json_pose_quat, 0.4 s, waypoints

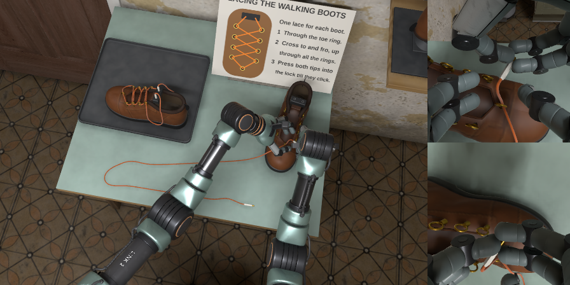R 717 -157 874, 34 7 -94, -88 -32 -35, 0, tips 0 -7 129, 12 5 130, -12 6 130. L 716 -112 889, 24 -65 -72, -97 -21 -14, 36, tips 0 27 146, 12 -26 147, -12 -26 146. Base. Camera 168 -48 2144, 35 11 -93, 32 -95 1
{"right": {"position": [0.717, -0.157, 0.874], "rotation": [0.132, -0.802, 0.569, -0.121], "gripper": 0.000, "thumb": [0.000, -0.007, 0.129], "index": [0.012, 0.005, 0.130], "middle": [-0.012, 0.006, 0.130]}, "left": {"position": [0.716, -0.112, 0.889], "rotation": [0.181, 0.707, -0.602, 0.325], "gripper": 0.036, "thumb": [0.000, 0.027, 0.146], "index": [0.012, -0.026, 0.147], "middle": [-0.012, -0.026, 0.146]}, "base": [0.000, 0.000, 0.000]}

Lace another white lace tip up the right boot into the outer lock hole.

{"right": {"position": [0.717, -0.158, 0.874], "rotation": [0.131, -0.803, 0.569, -0.120], "thumb": [0.000, -0.006, 0.128], "index": [0.012, 0.004, 0.130], "middle": [-0.012, 0.003, 0.128]}, "left": {"position": [0.716, -0.116, 0.885], "rotation": [0.184, 0.711, -0.597, 0.323], "gripper": 0.035, "thumb": [0.000, 0.026, 0.146], "index": [0.012, -0.025, 0.147]}}
